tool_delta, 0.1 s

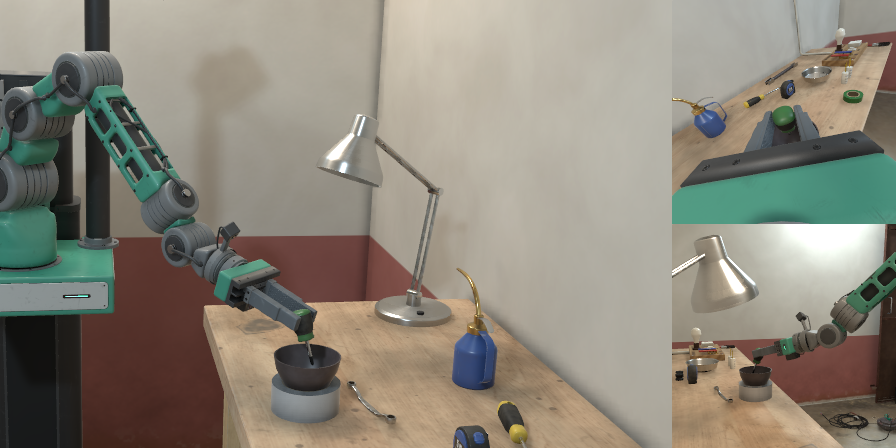R -31 522 1493, 79 29 -54, -56 -1 -83, 35. Camera 678, 1 23 97, 100 -5 0

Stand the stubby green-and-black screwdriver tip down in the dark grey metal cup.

R471500511500500500465
